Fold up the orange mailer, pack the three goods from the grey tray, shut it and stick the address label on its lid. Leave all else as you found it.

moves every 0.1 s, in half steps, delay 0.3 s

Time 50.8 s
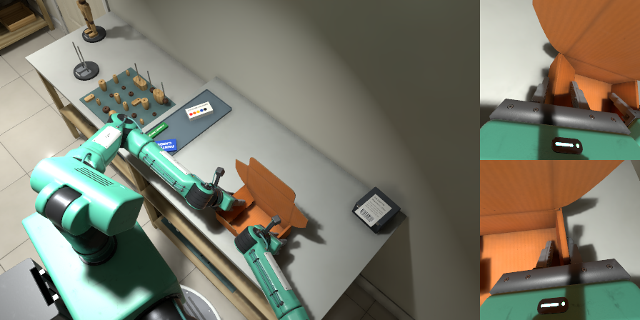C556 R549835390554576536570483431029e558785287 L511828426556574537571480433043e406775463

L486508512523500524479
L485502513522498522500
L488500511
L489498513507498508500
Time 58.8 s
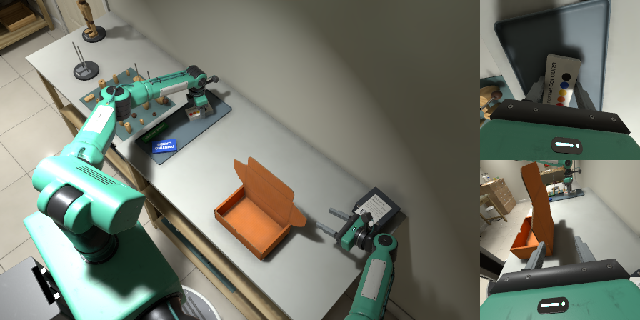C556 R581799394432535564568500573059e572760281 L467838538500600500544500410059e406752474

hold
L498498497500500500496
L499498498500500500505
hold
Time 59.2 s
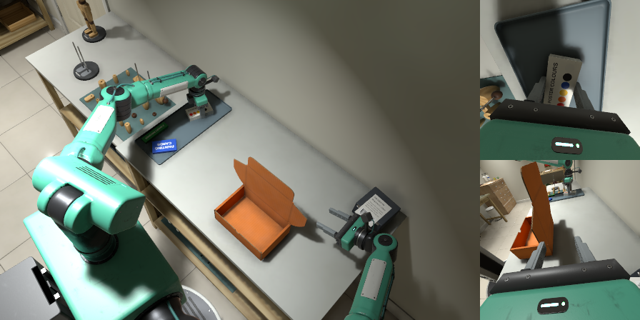C556 R581799394432535564568500573059e572760281 L467838538500600500544500410055e406752474

hold
L499450498e491470508
L500402496
L498374485502498499500
L501386465500494500500
L504420434499492498500
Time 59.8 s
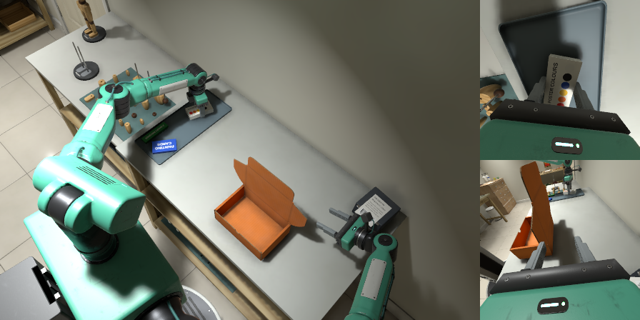C556 R582800394431535564568500573059e572760281 L467833538500600500544500410054e405750474

L510460403497490499500
L509486382498490501500
L510494380498490501500e463492496
L509496378500490500500e470494496
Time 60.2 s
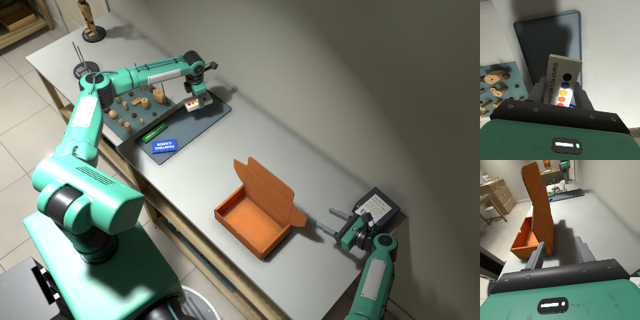C556 R582799394432534564568500573059e572760280 L468813529500600501547501412054e393740476

L509498378499490498500e479500496
L511500377497490499500e486504496
L509498378497490499500e495502498
L511498377498490501500
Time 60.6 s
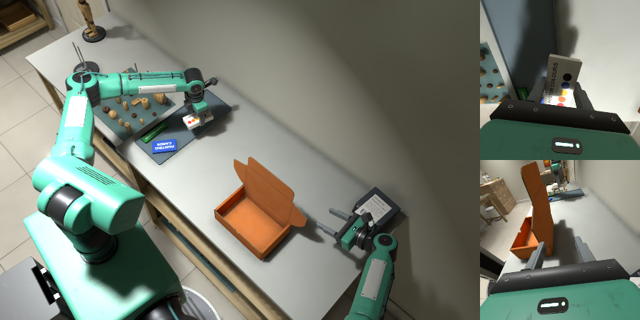C556 R582799394431534564568500573059e572760281 L470812504500600501554501416054e383738475

L511498377500490500500
L510500375500490500500
L510498380497490499500
L517498380497490499500
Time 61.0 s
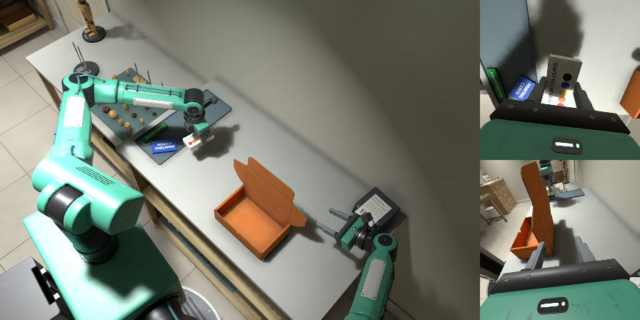C556 R581799394431534564568500573059e572760281 L472812479500600501560501420054e380738475

L528498386500490500500e556520505
L550500394500490500500
L571498405498490501500
L580498414498490501500
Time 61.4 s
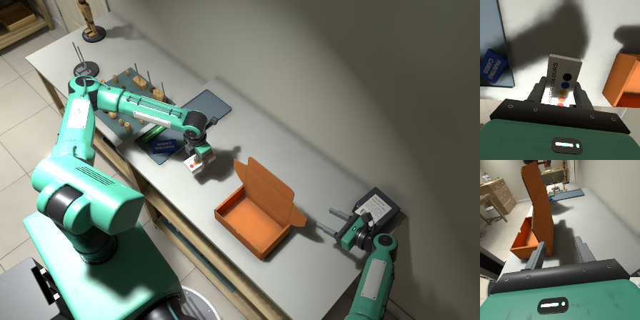C556 R581799394432535564568500573059e572760281 L475812455500600501565500424054e383742475

L584498416500490500500
L584498416e616526483
L584498416499496498500e617520475
L585496418e615520468
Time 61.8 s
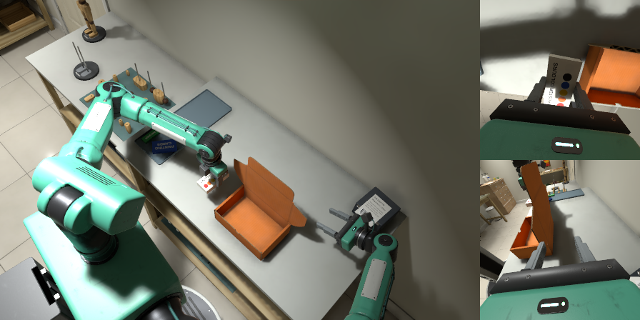C556 R582800394431534564568500573059e572760281 L490813435499600500571501430054e403748475

L585498418e613522460
L585498418e611518453
L583498419e607512449
L583496419
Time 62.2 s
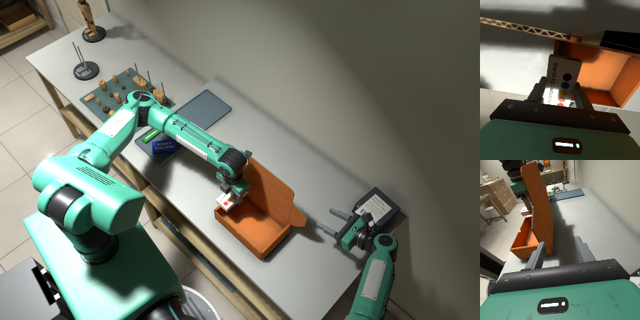C556 R582799394431534564568500573059e572760281 L508813418500600500573500432054e427753470

L579496424
L549498452
L517498481
hold
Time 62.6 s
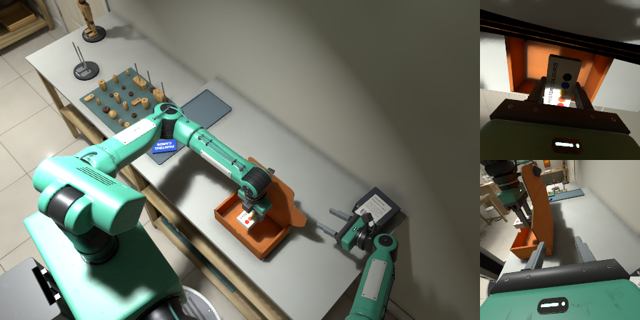C556 R582799394431534564568500573059e572760281 L526813401499600500573500431054e450756459

hold
R497498499
hold
L497498502
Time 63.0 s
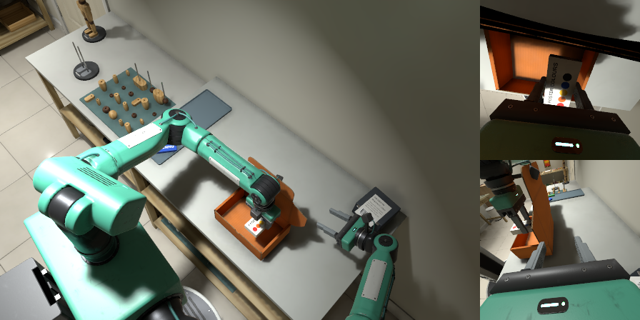C556 R582799394431534564568500573059e572760281 L530813396500600500573500431054e457757454

L495498503
hold
L496496500
hold
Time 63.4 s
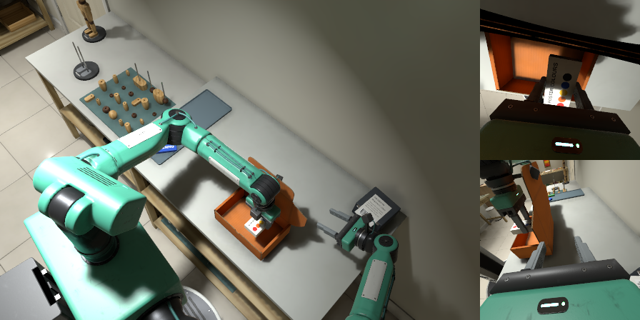C556 R582800394431534564568500573059e572760281 L530813397500600500573500431054e457757454

L498502501
L506524506
L511550508
L508566507502502499500
L502570503e499526487
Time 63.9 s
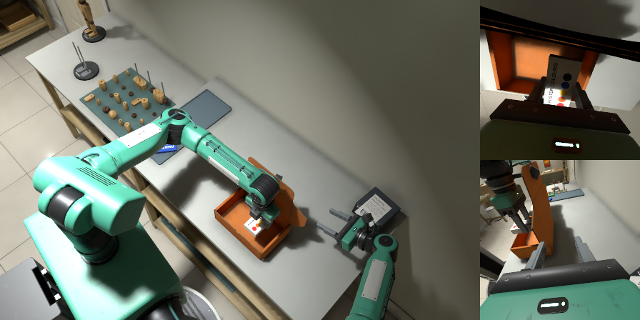C556 R582800394431534564568500573059e572760281 L530813397500600500573500431054e456758454

L498568501e499524487
L497564499500502500500
L497554499
L497540499
